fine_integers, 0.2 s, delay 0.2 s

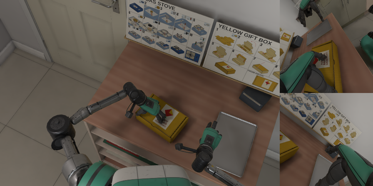R 502 -69 139, 41 -1 -91, 91 0 41, 96, tips 15 -12 123, 23 102 126, 6 106 125, -10 40 66, -22 39 60. L 492 209 85, 0 9 -100, -22 97 9, 96, tips 15 12 123, 24 -106 124, 6 -107 126, -10 -40 66, -22 -39 59. Base. Camera -88 -51 1437, 44 23 -87, 45 -89 -2
50157,-6926,13856,19848,19881,4172,9600,1465,-1240,12273,2334,10167,12560,600,10602,12537,-984,4008,6592,-2152,3905,5964,49164,20873,8542,-3425,31134,1416,9600,1464,1209,12259,2355,-10605,12419,618,-10729,12593,-977,-4032,6587,-2165,-3919,5933,0,0,0

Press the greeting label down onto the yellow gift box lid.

50479,-6860,13722,19864,19860,4166,9600,1470,-1253,12269,2392,10542,12436,597,10623,12534,-986,4011,6606,-2117,3915,5907,49017,21200,7384,-3403,31344,2083,9600,1469,1217,12257,2341,-10536,12471,728,-9998,12673,-980,-4039,6540,-2140,-3920,5901,3,-16,-2
